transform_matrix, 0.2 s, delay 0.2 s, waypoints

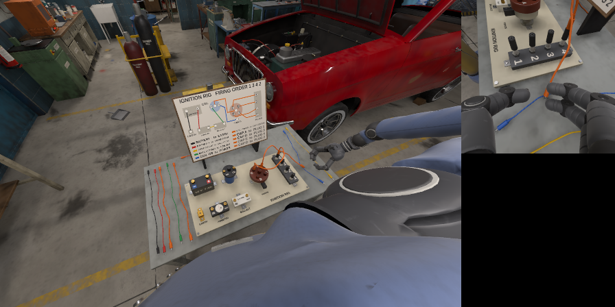R 396 -742 928, 26 56 -78, 91 -41 2, 26, tips 0 -25 159, 15 23 160, -15 24 160. Base. Camera 119 -44 1726, 56 -26 -79, -43 -90 -1
matrix: 0.307 0.914 0.265 0.396 0.719 -0.405 0.565 -0.742 0.623 0.017 -0.782 0.928; gripper: 0.026; thumb: 0.000 -0.025 0.159; index: 0.015 0.023 0.160; middle: -0.015 0.024 0.160
base: 0.000 0.000 0.000

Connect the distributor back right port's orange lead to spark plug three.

matrix: 0.343 0.915 0.214 0.421 0.780 -0.404 0.478 -0.761 0.524 0.003 -0.852 0.899; gripper: 0.027
base: 0.000 0.000 -0.001
